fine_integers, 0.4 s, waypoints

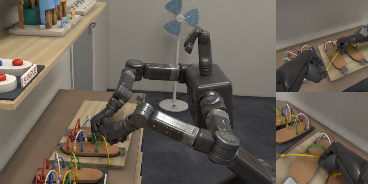R 537 183 69, -2 25 -97, 100 9 0, 0, tips 16 39 126, 17 52 126, 6 44 69, -10 41 61, -22 40 55. L 459 348 152, -7 -47 -88, -99 15 0, 10, tips 15 -29 124, 16 -64 125, 6 -44 74, -10 -40 66, -21 -39 59. Base. Camera 469 1746 911, -6 -93 -37, -100 5 3
53744,18276,6885,-19870,-21756,-2577,0,1595,3946,12555,1699,5215,12588,616,4376,6901,-974,4070,6133,-2159,3962,5538,45945,34786,15158,17833,-20762,4498,982,1452,-2902,12394,1559,-6411,12497,624,-4358,7410,-994,-4048,6610,-2105,-3919,5935,0,0,0

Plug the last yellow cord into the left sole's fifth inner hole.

53720,18238,6669,-19903,-21751,-2369,0,1596,5226,12156,1803,4106,12200,617,4376,6952,-976,4074,6189,-2095,3961,5590,46156,34856,15067,17829,-20745,4490,1009,1447,-2902,12394,1512,-6477,12500,618,-4349,7409,-1001,-4051,6560,-2112,-3925,5887,1,8,4
